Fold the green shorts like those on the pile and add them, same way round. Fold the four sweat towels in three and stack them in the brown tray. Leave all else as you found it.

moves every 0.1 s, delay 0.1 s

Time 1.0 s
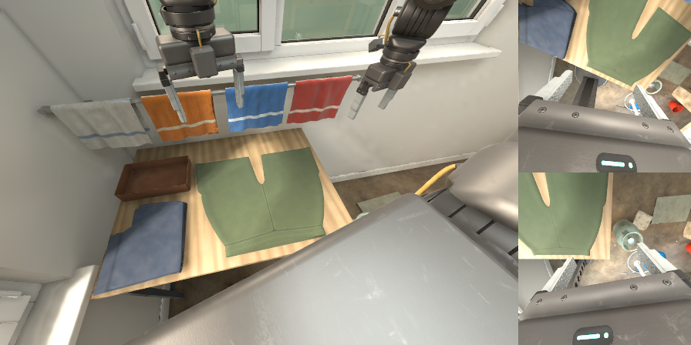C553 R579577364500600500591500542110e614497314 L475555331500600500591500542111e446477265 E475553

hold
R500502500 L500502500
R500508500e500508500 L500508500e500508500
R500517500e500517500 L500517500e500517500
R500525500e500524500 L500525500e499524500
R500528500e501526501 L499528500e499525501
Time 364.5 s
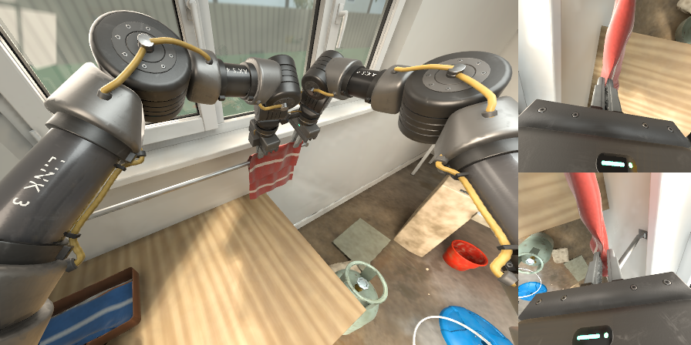C539 R534588401488592536454462580010e569522319 L499588381488593536546537419003e461513317 E503539

hold
hold
hold
hold
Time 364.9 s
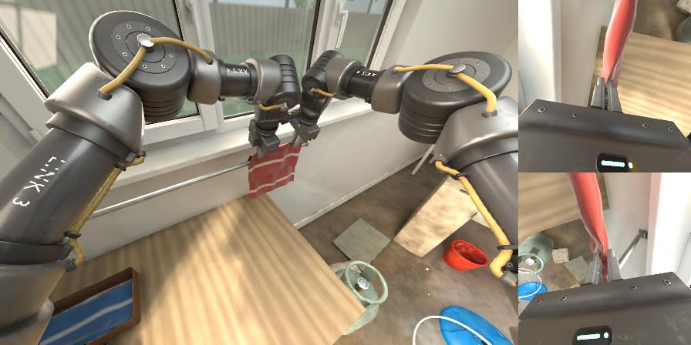C539 R534588401488592536454462581010e569522319 L499588381488593536546537419003e461513318 E503539

L500499499
hold
hold
hold
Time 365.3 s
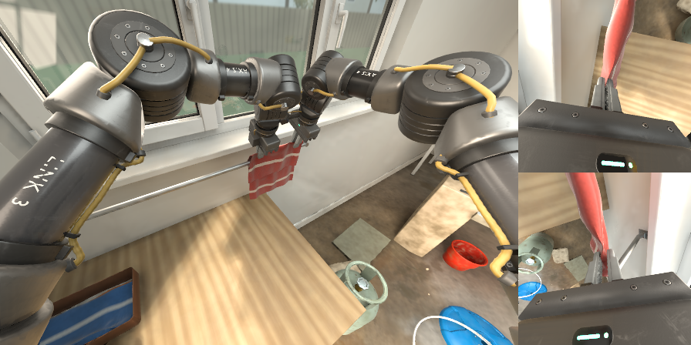C539 R534588401488592536454462581010e569522319 L499588381488593536546537419003e461513317 E503539

hold
hold
hold
hold
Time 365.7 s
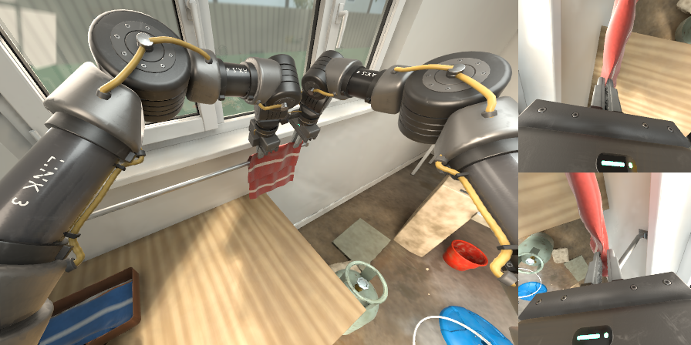C539 R534588401488592536454462581010e569522319 L499588381488593536546537419003e461513317 E503539

hold
R502490495501500501495 L501491495502500501490
R503481490503500502495 L503481489504500502500
R505473485505500503495 L504474484505500503500e504478485
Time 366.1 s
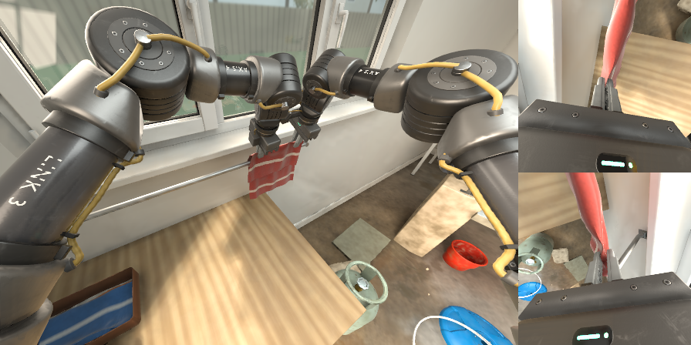C539 R534586400487592537454462580008e570522318 L500586380487592537546539420003e461512316 E503539

R505473481505499503500 L505474481505500504500
R505474479504499503500 L504474479504500503500
R504476478504500503500 L504476478504500503500e503475480
R502477476504500502500 L501477476503500502500e501472478
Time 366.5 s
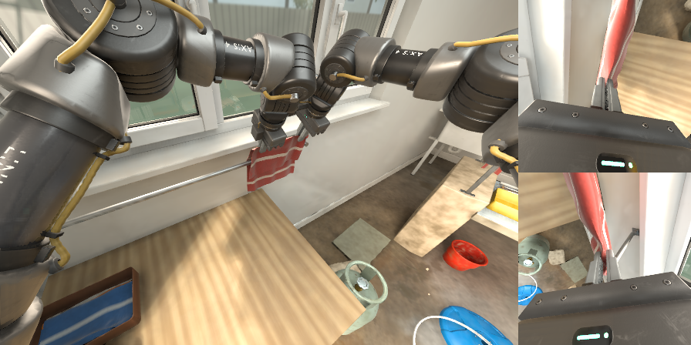C539 R536576393483589542456455577008e581515314 L501576373484589543544545423003e462504312 E503539

R501478472503500502500 L500478471503500502500e501471475
R500478467503500502500e523483482 L499478467503500502500e498472474
R499480465503500502500 L499479465503500502500e498475475
R498482464503500502500 L499483465503500502500e498477476
